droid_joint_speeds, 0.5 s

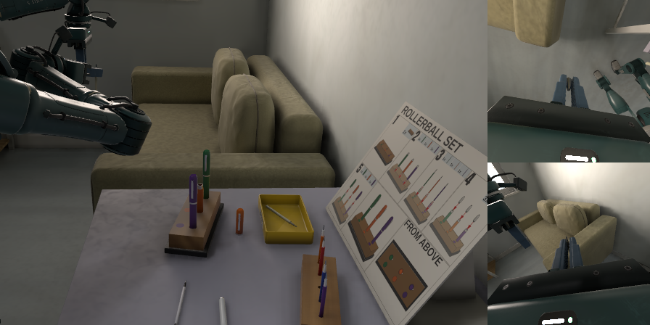R joints 66 7 -77 107 -7 -92 -103, 530 68 255, 97 11 -23, 10 -99 -4, 6. L joints 94 24 -80 51 -95 102 159, 611 226 221, -1 0 -100, -74 -67 0, 11. Torso joints 326. Base. Camera -270 -932 548, 76 52 -39, 58 -82 5

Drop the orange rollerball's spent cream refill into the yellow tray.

[-0.23, 0.32, 0.32, 0.22, 0.15, -0.29, 0.27, 0.94, 0.00, 0.00, 0.00, 0.00, 0.00, 0.00, 0.00, 1.00, 0.000, 0.000, 0.000, 0.000]
